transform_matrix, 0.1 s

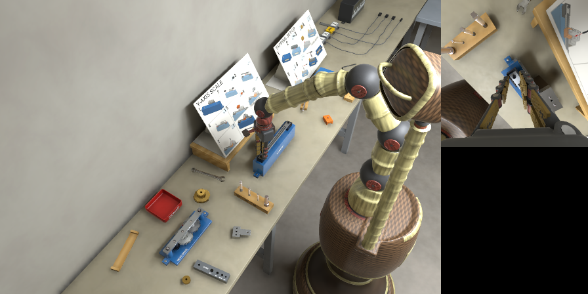R 509 14 124, 2 0 -100, 80 -60 1, 26. Base. Camera 13 1050 1472, 38 -54 -75, -86 -51 -7
matrix: 0.600 0.800 0.015 0.509 0.800 -0.600 -0.003 0.014 0.007 0.014 -1.000 0.124; gripper: 0.026
base: 0.000 0.000 0.000

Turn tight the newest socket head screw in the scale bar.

matrix: 0.092 0.996 0.009 0.512 0.996 -0.092 -0.004 0.013 -0.003 0.009 -1.000 0.124
